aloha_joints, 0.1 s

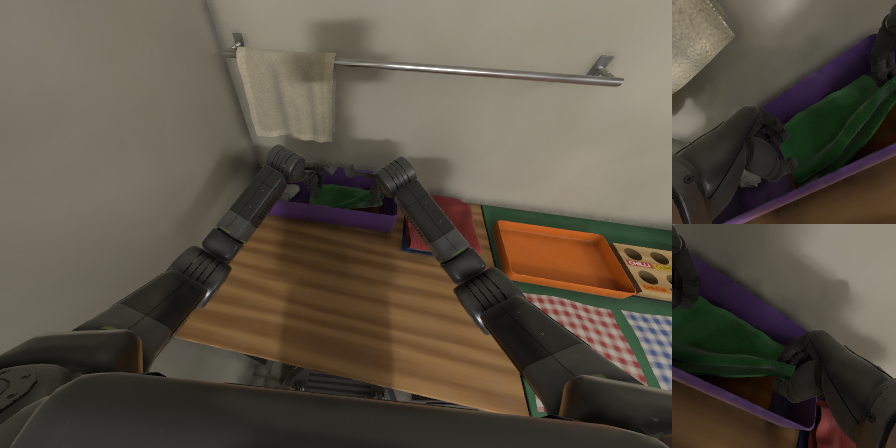R joints 44 10 -40 81 11 -77 46, 596 -65 877, 4 10 -99, 99 -10 3, 21, tips 15 29 125, 21 66 125, 4 65 125, -13 60 122, -28 62 109. L joints 43 15 -33 78 23 -70 26, 615 117 878, 3 -11 -99, -99 9 -4, 28, tips 15 -25 124, 21 -68 125, 4 -69 125, -13 -68 122, -28 -71 110. Torso joints 334. Base. Head 5 52. Camera 75 7 1418, 60 5 -80, 9 -100 0
[0.758, 0.254, -0.572, 1.359, 0.395, -1.216, 0.447, 0.30, 0.015, -0.025, 0.124, 0.021, -0.068, 0.125, 0.004, -0.069, 0.125, -0.013, -0.068, 0.122, -0.028, -0.071, 0.110, 0.762, 0.169, -0.698, 1.407, 0.190, -1.335, 0.802, 0.22, 0.015, 0.029, 0.125, 0.021, 0.066, 0.125, 0.004, 0.065, 0.125, -0.013, 0.060, 0.122, -0.028, 0.062, 0.109, 0.334, 0.000, 0.000, 0.000, 0.087, 0.906]

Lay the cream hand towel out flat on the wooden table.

[0.733, 0.277, -0.564, 1.442, 0.379, -1.215, 0.459, 0.29, 0.015, -0.025, 0.124, 0.021, -0.068, 0.125, 0.004, -0.070, 0.125, -0.013, -0.068, 0.122, -0.028, -0.071, 0.110, 0.746, 0.187, -0.701, 1.487, 0.155, -1.351, 0.821, 0.21, 0.015, 0.030, 0.124, 0.021, 0.066, 0.125, 0.004, 0.065, 0.125, -0.013, 0.061, 0.122, -0.028, 0.062, 0.109, 0.334, 0.000, 0.000, 0.000, 0.088, 0.905]
